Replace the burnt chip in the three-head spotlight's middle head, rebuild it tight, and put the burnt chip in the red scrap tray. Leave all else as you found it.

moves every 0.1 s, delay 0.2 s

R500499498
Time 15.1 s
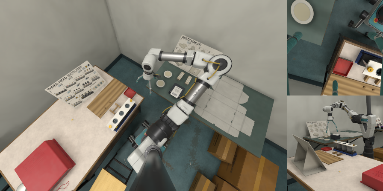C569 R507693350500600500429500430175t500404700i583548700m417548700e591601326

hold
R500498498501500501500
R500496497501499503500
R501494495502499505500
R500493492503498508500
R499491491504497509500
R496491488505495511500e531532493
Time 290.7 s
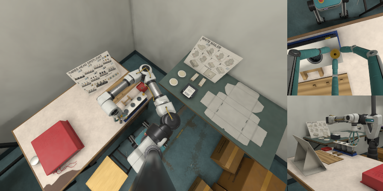C569 R449715284500600500403500476025t500481699i516510700m483510699e502653354

R500499499500486500500t500499500m504497500
Rt500504498i494495497m505497498
Rt500509496i485491494m512494495
Rt500513496i483490494m515492494
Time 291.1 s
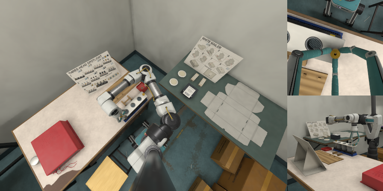C569 R449715284500600500419500442023t500482700i516510700m485508700e502653354

R500499499501504500500
R500498499501523500500t500511497
R500498499501546500500m514491494
R500499499500565500500i483490494m515490494
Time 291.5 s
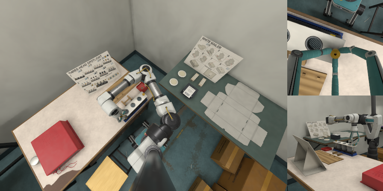C569 R449715284500600500418500443020t500485699i515509699m486508699e502653354

R500499499500574500500t500511496i482491493e504496501
R500499499500577500500t500512496
R500499498500578500500t500513496i480490493m516490494
R500499498500579500500t500515495i478489491m518489492
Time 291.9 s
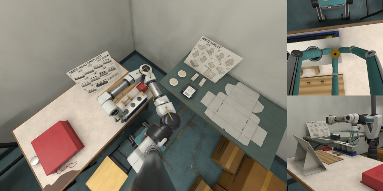C569 R449715284500600500400500504019t500484699i515508699m487507699e502652354

R500499499500579500500t500516495i478488491m519489492
R500499499500579500500e503495501
R499499499500578500500m520489492
R499499499501578500500
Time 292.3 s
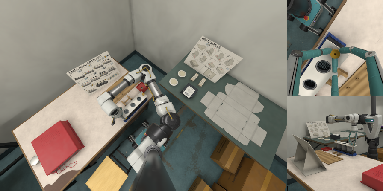C569 R449715284500600500436500577019t500484699i514509699m486507699e502651354

R499499499501578500500
R500499499501579500500
R500499499500579500500e504494501
R500499499500579501500
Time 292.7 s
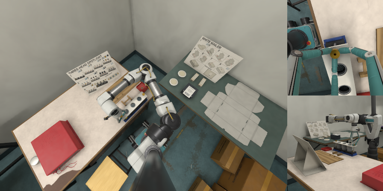C569 R449715284500600500514500599019t500484699i513509699m486507699e502649354

R500499499500579500500
R500499499501579500500
R499499499500579500500
R500499499500578500500
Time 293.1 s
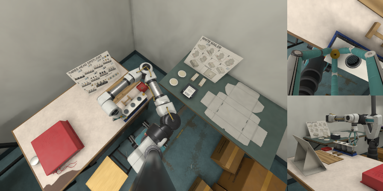C569 R449715284500600500583500556019t500484699i513509699m486507699e503647354

R500499499500578500500e504493501
R500499499500578500500
R500499499500579500500i480487492m521490492
R500499499500579500500
